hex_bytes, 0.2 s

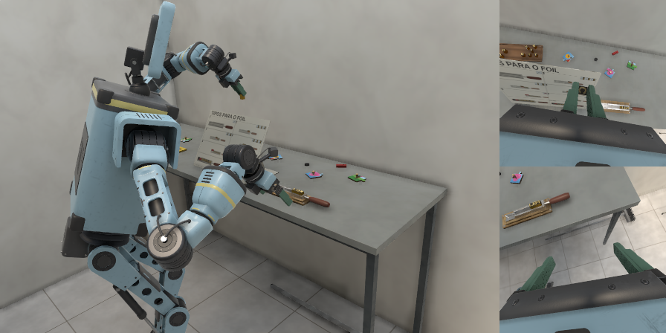R 45 529 1097, 47 79 39, 63 0 -77, 110. L -55 302 1663, 48 79 39, 63 0 -77, 16. Base. Camera 701, -2 36 93, 100 6 0

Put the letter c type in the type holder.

800800800800800800000800800800800800800ED477D775805
